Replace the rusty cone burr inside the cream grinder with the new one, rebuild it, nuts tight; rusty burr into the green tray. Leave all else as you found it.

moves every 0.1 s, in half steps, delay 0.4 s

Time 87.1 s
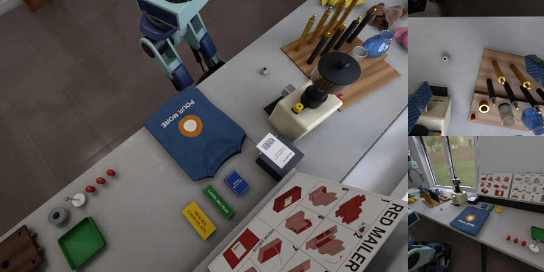C569 R574604434500600501555500583138e493502448

hold
B500498498
B501493494
B503487488
B504481483
B505475478
B505471474
B506468471
B506466470
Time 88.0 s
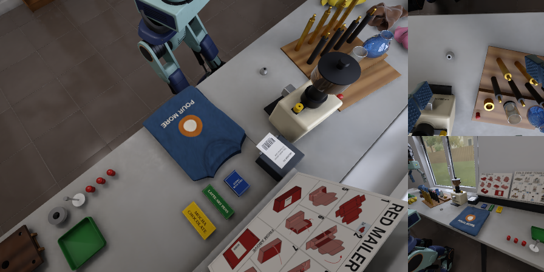C569 R572604428500600500557500582138e492502445

B506466469
B506466469
B506469472
B505471474
B504476478
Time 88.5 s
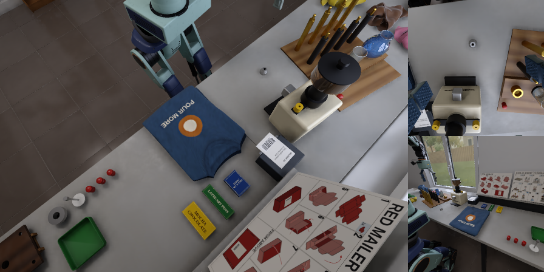C569 R562604401500600501566500575138e484502427

B504481483
B503488489
B501494494
hold
hold
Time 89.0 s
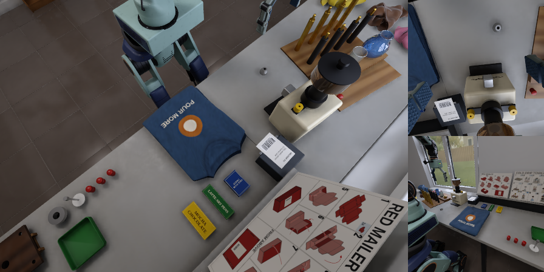C569 R549604378500600501573499569138e474502411

hold
hold
R528496486488518500500
R559492473478536499500
R580490464472548498500
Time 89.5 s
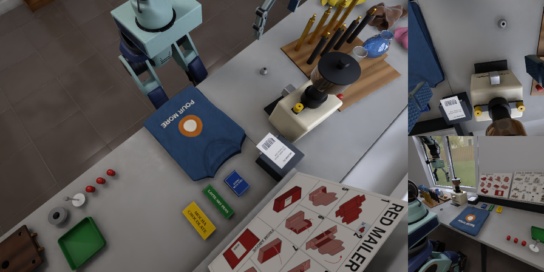C569 R547604375500600501574499568138e471502407

R585488460469552493500
R589486459465554489500
R589486459466554487500
R589486459466552483500
R585488458467548481500
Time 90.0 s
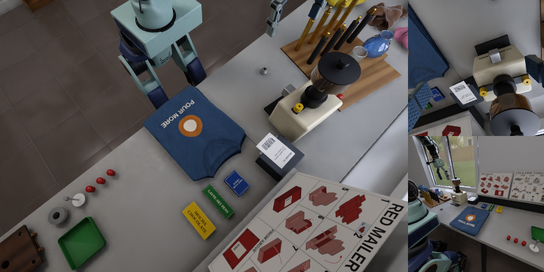C569 R560602369499599485589508544138e480505406

R572488465470542481500
R557492472476532482500
R531494484487516490500
R511498496495504495500
hold
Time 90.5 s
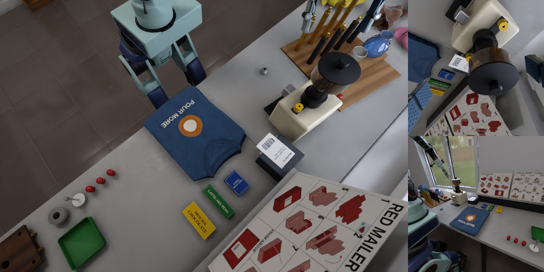C569 R584599358496590457600501495138e501514408

R498500500
R499504496498498500500
R497522479487500504500
R494544461477502507500
R495562453471502508500
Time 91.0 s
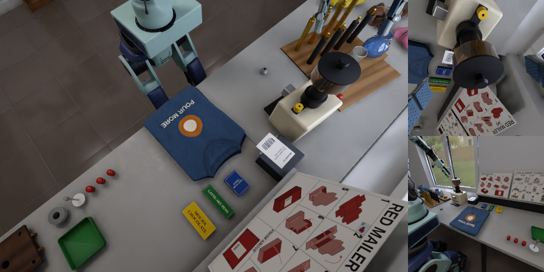C569 R589598355497587450599494484138e508519410

R491564450468500509500
R491562452468500509500
R495554457472502510500
R497540469481502507500
R497526481487500504500
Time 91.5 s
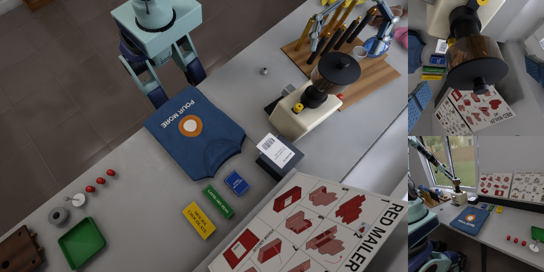C569 R588608347492576436599496484138e512523413

R495514491494500501500
R498508498
hold
hold
R500500500500500500460
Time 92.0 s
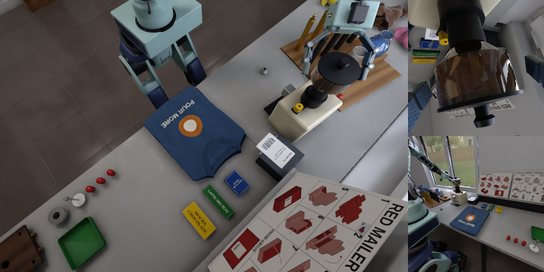C569 R586620338487562422599500484138e522533417

R500500500500500500460
R500500500500500500460
R500500500500500500466
hold
hold
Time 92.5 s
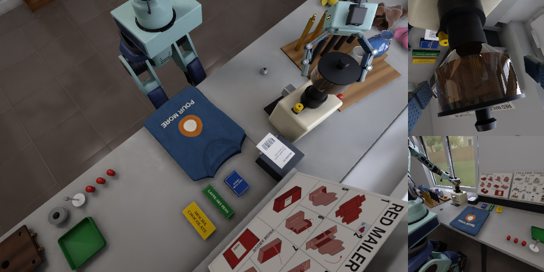C569 R586620338487562422599500483132e523534417

hold
hold
hold
hold
R500474500
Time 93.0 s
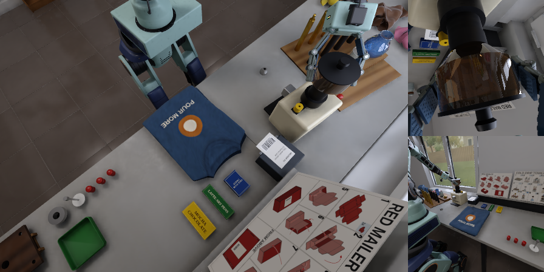C569 R586620338487562422599500483102e523534417

R494452497
R464456482500508500500
R431478465500516500500
R412500454500518500500
R408512453500520500500
R408522453500520502500
R410526454500520502500
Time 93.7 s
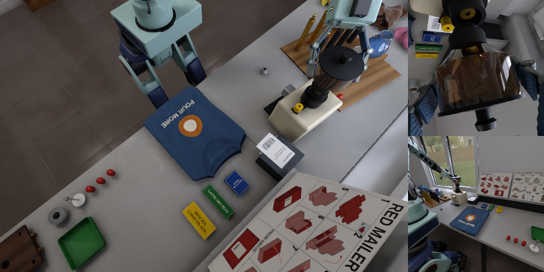C569 R583613337486562423598500482102e519530416

R406528451500520500500
R410528454500520500500
R410528456500520500500
R414530456500518500500
R408532453500520500500
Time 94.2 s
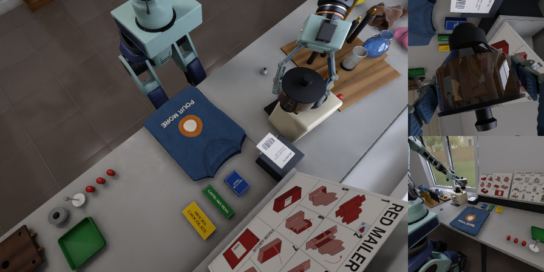C569 R556618322470561427593500462102e515525412

R412532456500520500500
R412532456500520500500
R412534456500518500500
R410536454500518500500
R414534456500518500500
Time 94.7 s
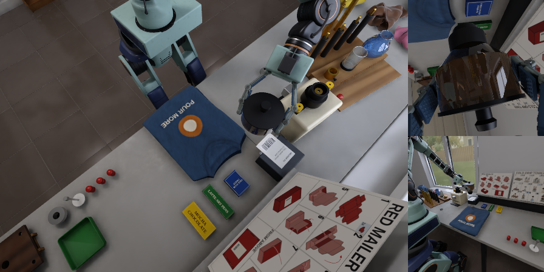C569 R532626309457561434584500446102e515526405

R410534456500520500500
R410536456500520500500
R414536456500520500500e499528441
R416536457500518500500
R412538454500518500500
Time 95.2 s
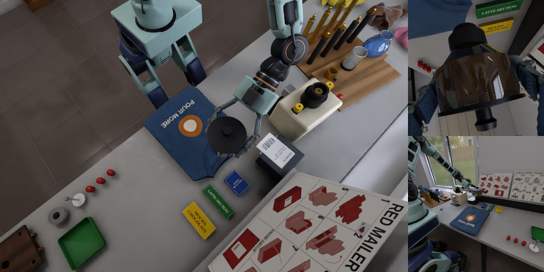C569 R507636297446561442573500431102e517531395

R412538456500518500500
R416538457500518498500
R415540459500518498500
R414542456500518500500
R418542457500518500500
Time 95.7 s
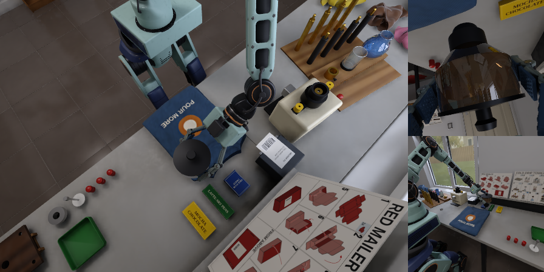C569 R483647284436561454558500419102e517540379

R417546459498518500500e466550430
R423548462498518500500
R438546470500516500500
R459540478500510500500
R479532489498504500500
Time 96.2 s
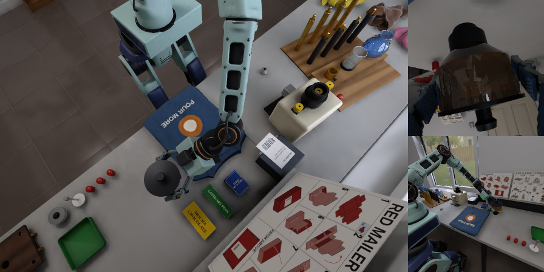C569 R460658273429562467543500410102e512552360

R494522497
R500512502
R502508500
hold
hold
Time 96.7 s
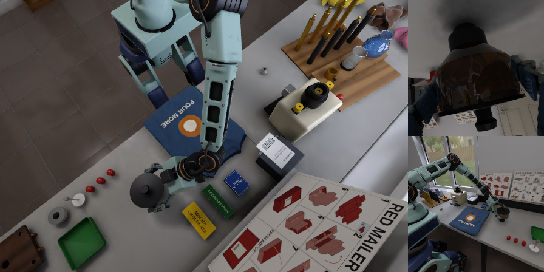C569 R447670266425561474533500406102e505565347

R500500500
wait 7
R500500500500500500536
hold
hold
hold
hold
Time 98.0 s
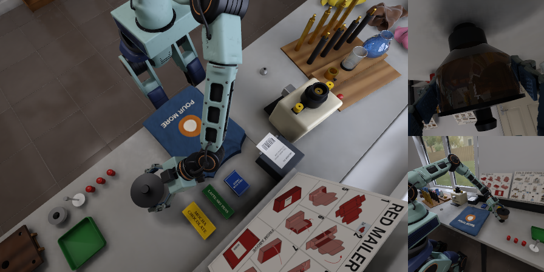C569 R447671266425561474533500406102e506566347

hold
R500496500
R500476500
R502454500
R502438502
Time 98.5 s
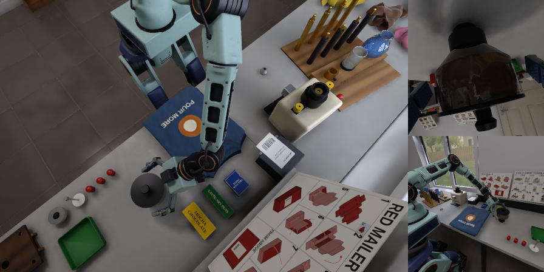C569 R447671266425561474533500406138e506566347

R500430502
R498424500
R506422503500502498500
R534434517498502490500
R564444532493500481460
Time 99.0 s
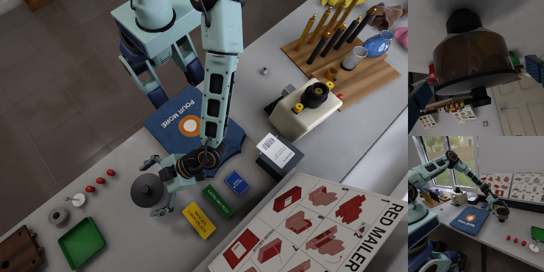C569 R448662267426561473533499406138e505559350

R583460541491500476460e493428556
R588474544491500476460e492440551
R591482542491500476460
R594482545494502475460
R594484547496502473460
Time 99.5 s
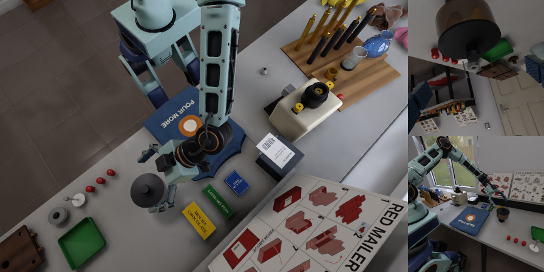C569 R455643270431567472533494406137e503542359

R594486547498502473460
R592488547498502475460
R592490545500502476474
R594490545502504474500
R592490545504504476500
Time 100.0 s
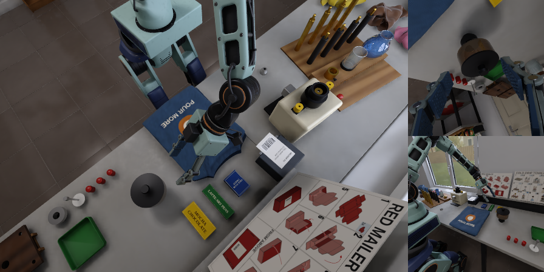C569 R480637282448579466530480407073e501527373

R592490545506504477500
R594490547506504477500
R596490547507506479500
R592492547509506481500e495496503
R592492547511506481500
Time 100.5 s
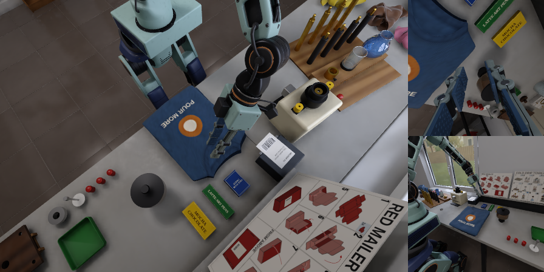C569 R505634295467588467522473406032e498520383

R590490546513506482500
R594492547513506482500
R592494545515506484500
R592492547516506486500
R592492547516506488500
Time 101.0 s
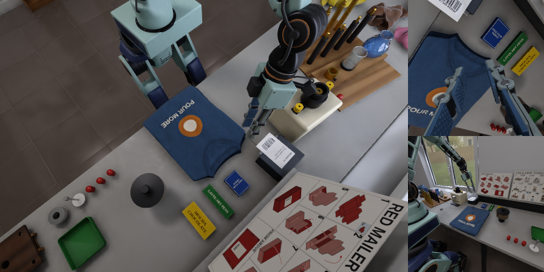C569 R531632308483595475512477403032e497519385

R588492546516506488500
R584494543516506490500
R568496535513506494500
R549496526511504496500
R524498514
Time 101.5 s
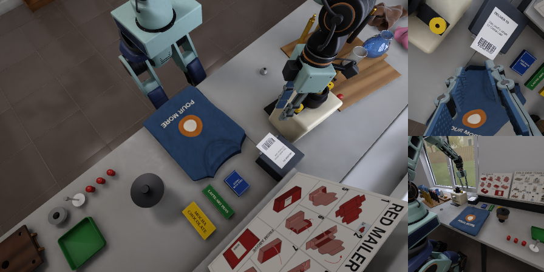C569 R556629321495599489503489401032e503522384

R508500503
hold
hold
R498520498
R498540498
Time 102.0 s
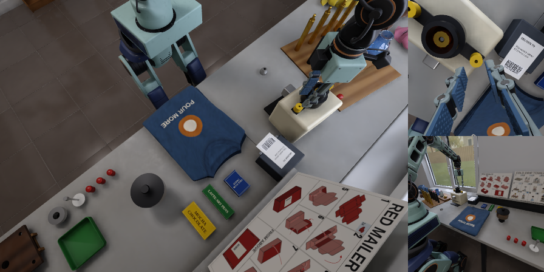C569 R572628329499600500499500400032e508528382

R500552498
R502548498
R500534500
R500518500
R500510500
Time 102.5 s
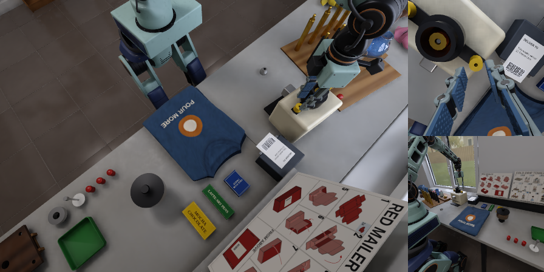C569 R572634329500600500499500400032e509529382

R500506500
hold
hold
R500500500500500500477
hold
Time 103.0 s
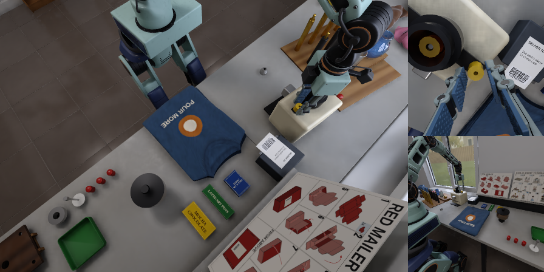C569 R572641329500600500499500400032e512532380

hold
hold
hold
hold
hold
hold
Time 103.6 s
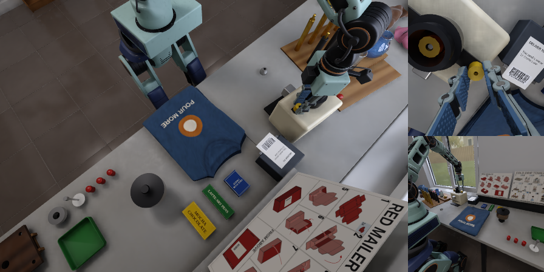C569 R572641329500600500499500400024e512532380

R500500500500450500500
R500498498500400500500
R500498498500382500500e476496470
R500498498500384500500
R500498498500382500500
R498498498500380500500
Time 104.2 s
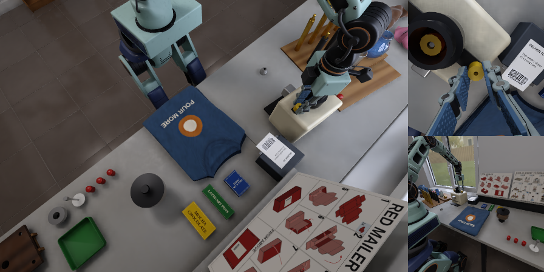C569 R572641329500600500513500401023e511532380

R498498498500382500500
R499498496500382502500
R499498496500380502500
R499498496500382502500e479510468
R499498496500380502500
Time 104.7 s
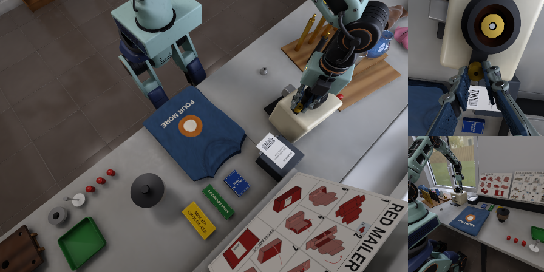C569 R572641329500600500595499468022e505532372

R499498496500382502500
R499498496500382502500
R499498496500384502500
R499498494498382502500
R497498493498380502500
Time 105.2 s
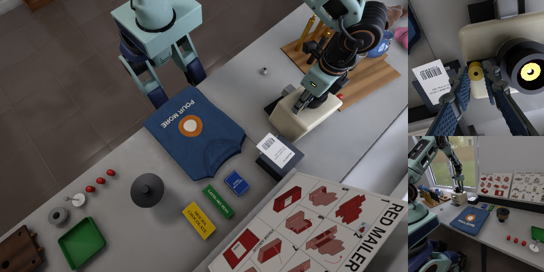C569 R572641330501600500570499572022e500534365

R497498493498380502500e483518469
R497498493498380502500
R497498493500380502500
R497498493500382502500
R497498493500382502500
